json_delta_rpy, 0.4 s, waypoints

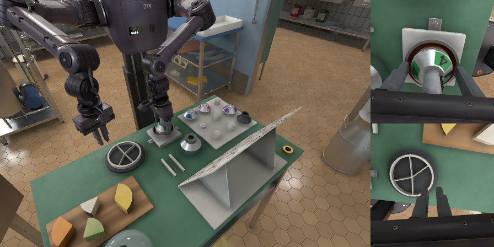R 549 -323 1007, 1 0 -100, 39 -92 0, 13. L 470 -72 903, -1 1 -100, -99 -16 1, 81. Base. Camera 1103 -301 1505, -66 36 -67, 48 88 0

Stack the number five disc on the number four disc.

{"right": {"position": {"x": 0.2, "y": 0.3, "z": 0.0}, "rotation": {"roll": 0.1, "pitch": -0.2, "yaw": -0.2}}, "left": {"position": {"x": -1.2, "y": 4.7, "z": 62.6}, "rotation": {"roll": -0.1, "pitch": -0.6, "yaw": -0.5}}, "base": {"forward": -0.1, "left": 0.0, "turn_left": 0.0}}
